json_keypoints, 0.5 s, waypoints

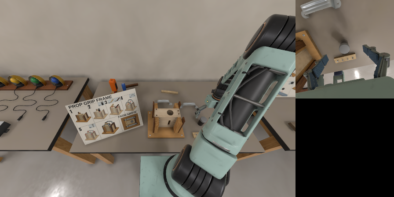R 377 -275 849, -12 0 -99, 1 -100 0, 126. Base. Head 0 50. Camera -3 134 1502, 64 0 -77, 0 -100 0
{"arm": {"points": [391.3, -275.6, 968.4, 375.9, -201.9, 849.6, 377.2, -348.4, 848.9]}, "base": [0.0, 0.0, 0.000], "head": [-0.001, 0.874]}

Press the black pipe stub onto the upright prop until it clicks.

{"arm": {"points": [391.9, -275.2, 932.0, 376.9, -228.5, 813.2, 376.9, -320.9, 812.8]}}
